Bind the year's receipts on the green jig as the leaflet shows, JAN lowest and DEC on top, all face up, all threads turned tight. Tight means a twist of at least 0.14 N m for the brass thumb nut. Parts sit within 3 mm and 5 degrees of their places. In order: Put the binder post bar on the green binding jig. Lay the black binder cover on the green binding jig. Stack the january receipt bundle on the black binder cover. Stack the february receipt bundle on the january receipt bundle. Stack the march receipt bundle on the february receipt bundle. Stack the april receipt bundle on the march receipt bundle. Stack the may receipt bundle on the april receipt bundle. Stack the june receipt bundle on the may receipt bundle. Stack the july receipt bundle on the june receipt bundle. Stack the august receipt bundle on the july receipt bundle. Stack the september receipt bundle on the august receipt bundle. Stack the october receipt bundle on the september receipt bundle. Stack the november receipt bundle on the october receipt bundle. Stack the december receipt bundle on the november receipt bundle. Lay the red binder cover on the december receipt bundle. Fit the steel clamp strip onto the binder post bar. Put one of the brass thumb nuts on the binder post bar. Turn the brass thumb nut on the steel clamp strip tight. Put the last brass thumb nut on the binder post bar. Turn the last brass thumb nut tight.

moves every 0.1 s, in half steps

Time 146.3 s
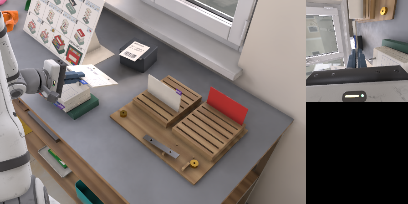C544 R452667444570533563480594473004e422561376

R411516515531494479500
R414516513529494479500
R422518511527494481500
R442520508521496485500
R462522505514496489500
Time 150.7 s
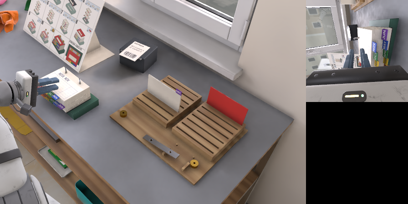C544 R435675445569532565479595475016e410569378

R579472517469506521500
R581472517471508521500
R581474515471508521500
R583478513471506521500
R584482511471504523500
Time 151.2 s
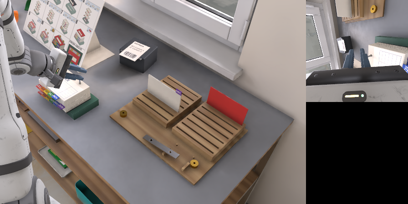C544 R457668449563562547460578452016e432555371

R588486509473504525500
R590490507475504525500
R592496505475504527500
R594500503475504529500
R598504502477504529500
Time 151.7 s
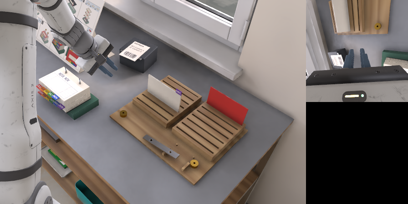C544 R481667450546585527441552438016e451551369

R600508500479502527500
R598510500479500529500
R596508498479500531500
R592508499481498533500
R586506499483496531500
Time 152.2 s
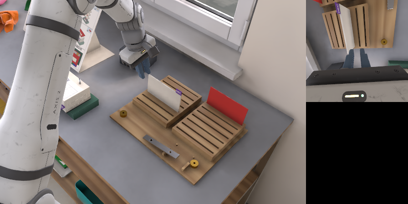C544 R507669450520598509430520432016e470558373

R574506497485494529500
R560506498489494524500
R542508498493496516500
R526510499494498508500
hold
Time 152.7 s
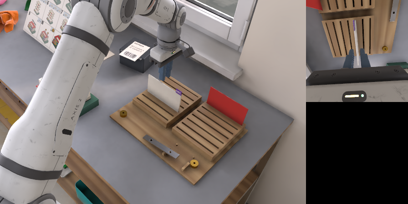C544 R521671450500600500431500428016e483567378

R502502500
hold
hold
R500512500
R500526500
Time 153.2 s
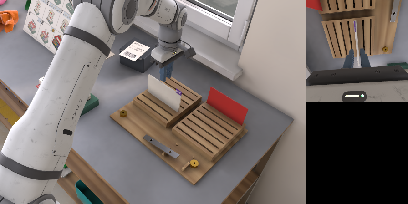C544 R522672450500600500431500428016e483568378

R500540500500500502500
R500544500
R500538500
R500526498
R500512498
